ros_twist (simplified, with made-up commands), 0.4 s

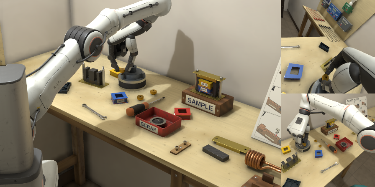R 642 -338 92, 1 -1 -100, 29 96 0, 9, tips 22 45 176, 22 87 178, 9 64 89, -15 60 80, -31 59 73. Base. Camera -1066 -263 799, 90 -8 -43, -8 -100 1

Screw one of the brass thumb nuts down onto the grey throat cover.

twist: {linear: {x: -0.008, y: -0.002, z: -0.003}, angular: {x: 0.00, y: 0.00, z: 0.00}}
gripper: {position: 0.000}
thumb: {thumb_x: 0.000, thumb_y: 0.000, thumb_z: 0.000}
index: {index_x: 0.000, index_y: 0.000, index_z: 0.000}
middle: {middle_x: 0.000, middle_y: 0.000, middle_z: 0.000}
ring: {ring_x: 0.000, ring_y: 0.000, ring_z: 0.000}
little: {little_x: 0.000, little_y: 0.000, little_z: 0.000}
cmd_vel: {linear: {x: 0.000, y: 0.000}, angular: {z: 0.000}}
